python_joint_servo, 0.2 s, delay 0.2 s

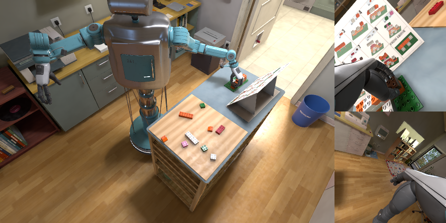R joints 78 55 -36 109 67 -105 38, 476 -318 442, 0 0 -100, 100 0 0, 96, tips 15 -12 123, 21 106 124, 4 106 125. L joints -45 12 79 86 70 -56 -37, -45 672 49, 0 0 -100, -69 -72 0, 27, tips 15 -24 125, 24 -66 125, 6 -67 125. Torso joints 432. Base. Camera 1047 257 1099, -60 -5 -80, -8 100 -1
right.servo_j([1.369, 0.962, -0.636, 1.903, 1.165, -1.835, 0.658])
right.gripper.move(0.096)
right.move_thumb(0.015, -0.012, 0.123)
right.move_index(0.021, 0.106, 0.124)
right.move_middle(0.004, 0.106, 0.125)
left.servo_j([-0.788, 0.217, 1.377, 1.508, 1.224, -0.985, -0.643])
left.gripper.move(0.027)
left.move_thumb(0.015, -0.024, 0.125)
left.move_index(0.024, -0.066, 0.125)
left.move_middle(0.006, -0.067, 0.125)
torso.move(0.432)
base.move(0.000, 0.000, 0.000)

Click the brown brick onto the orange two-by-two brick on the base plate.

left.servo_j([-0.785, 0.219, 1.379, 1.496, 1.218, -0.978, -0.636])
left.gripper.move(0.013)
left.move_thumb(0.016, -0.033, 0.123)
left.move_index(0.024, -0.062, 0.124)
left.move_middle(0.006, -0.064, 0.124)
